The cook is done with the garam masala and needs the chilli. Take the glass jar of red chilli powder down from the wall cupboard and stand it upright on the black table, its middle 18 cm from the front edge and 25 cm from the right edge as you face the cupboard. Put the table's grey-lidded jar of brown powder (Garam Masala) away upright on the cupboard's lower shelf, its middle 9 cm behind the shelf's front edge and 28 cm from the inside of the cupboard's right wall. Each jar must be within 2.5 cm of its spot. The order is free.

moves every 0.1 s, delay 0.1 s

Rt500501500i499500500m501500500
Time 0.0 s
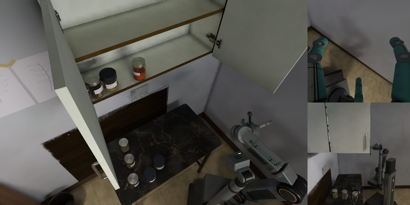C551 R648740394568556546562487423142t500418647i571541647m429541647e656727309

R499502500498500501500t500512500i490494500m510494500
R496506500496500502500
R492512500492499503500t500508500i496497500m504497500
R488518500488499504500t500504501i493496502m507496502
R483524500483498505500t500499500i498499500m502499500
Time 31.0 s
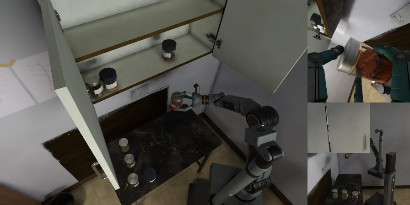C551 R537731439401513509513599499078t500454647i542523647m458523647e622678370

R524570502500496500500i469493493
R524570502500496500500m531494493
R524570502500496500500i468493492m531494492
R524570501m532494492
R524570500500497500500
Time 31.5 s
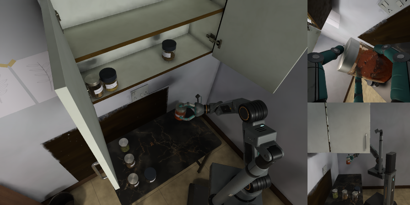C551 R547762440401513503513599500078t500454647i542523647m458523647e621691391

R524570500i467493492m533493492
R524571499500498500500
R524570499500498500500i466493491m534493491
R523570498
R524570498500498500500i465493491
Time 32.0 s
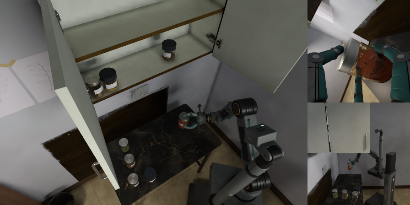C551 R555787440401512501512599500078t500454647i542523647m458523647e623706406

R524570497m535493491
R523570497m535493490
R522571496500499499500i464493490m536493490
R520569497
R517566497m537493490
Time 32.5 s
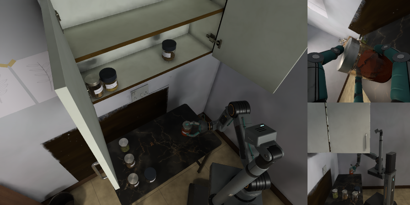C551 R564816439401513499513599500078t500454647i542523647m458523647e628729420

R513560497i463492490
R508554497i463492489m538492489
R505546497i462492489
R503539498
R502530499
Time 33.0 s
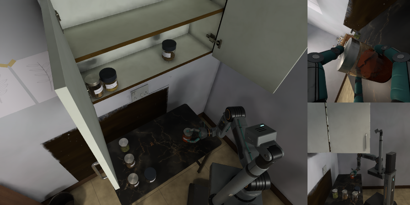C551 R568840439401513499513599500078t500454647i541523647m458523647e631754427

R501523499i461492488m539492488
R501514499
Rm540492488
Ri460492488
Ri460492487m541492487
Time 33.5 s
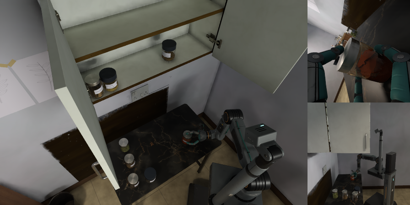C551 R568846438401513499513599500078t500454647i541523647m458523647e631760428

hold
Ri459492487m542491487
hold
hold
Ri458492486m543491486
R499498499
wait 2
Ri457492486
Rm543492486
hold
Rm544492486
Rt500491500i464497490m537497490
Rt500479500i474504497m527504497
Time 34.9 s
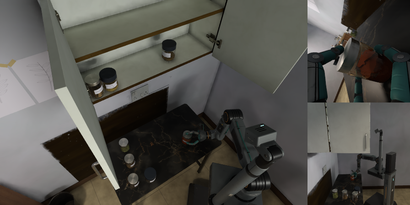C551 R568846438401513499513599500078t500454647i541523646m458523647e631760428

Rt500479500i478508499m522507499
Ri482509500m519508500
R500501499i485509499m516508499
Ri489510499m513508499
Ri492510499m510509499
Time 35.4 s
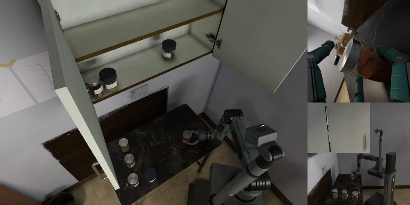C551 R568845439401513499513599500097t500432647i542528649m457528649e631759428

Ri495511499m507510499
Ri498509500m504510499
Ri501507500m501509499
Ri503504499m498507498
Ri505502499m495504499
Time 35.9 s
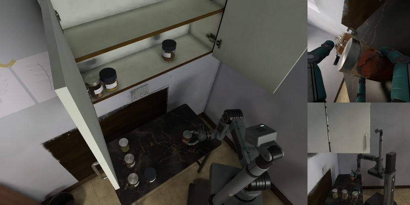C551 R568846438401513499513599500108t500432647i545540649m457540648e631760428

Ri507501499m493502499
Ri510498499m489497500
Ri510495499m489495500
Ri508494499m491494499
Rm494495499
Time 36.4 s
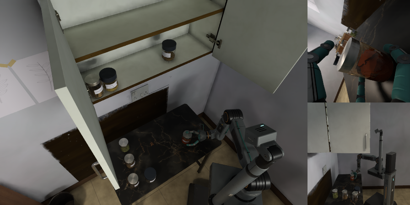C551 R568846438401513499513599500119t500432647i556537647m445539647e631760428

hold
hold
hold
R503492499
R506485499
R510475500
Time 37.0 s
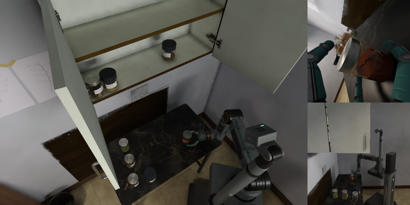C551 R568846438401513499513599500121t500432647i559534647m441535646e631760428

R513467499
R518459500
R521453499
R524452500
R524453499
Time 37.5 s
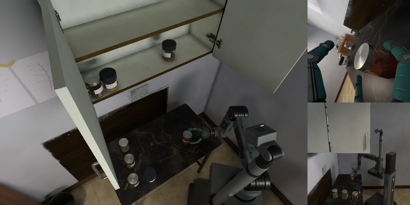C551 R573834439401514499514599500121t500432647i559534647m441535646e636747427

R523458499
R521463499
R518469499
R515475500
R510483499
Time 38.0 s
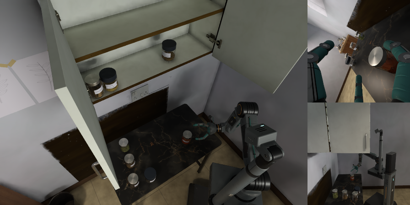C551 R582818439401514499514599500121t500432647i559534647m441535646e643732422

hold
R502496499
hold
hold
hold
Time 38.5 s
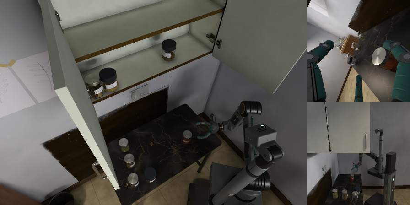C551 R584814439401513499513599500121t500432647i559534647m441535646e645729420

hold
hold
hold
hold
hold
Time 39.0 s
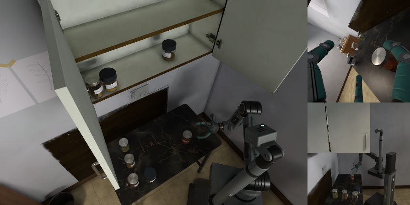C551 R584814439401513499513599500121t500432647i559534647m441535646e645729421

done
